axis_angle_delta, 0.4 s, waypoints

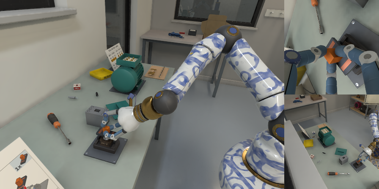R 567 -253 98, 66 -41 -63, -52 35 -78, 16, tips 0 -17 146, 13 8 146, -14 8 146. Base. Camera 608 251 536, -27 -82 -50, -96 28 6

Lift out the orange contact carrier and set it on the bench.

position: 0.2 0.6 1.4; gripper: 0.1; thumb: 0.0 0.8 -0.3; index: -0.9 -0.5 -0.5; middle: 0.9 -0.6 -0.5
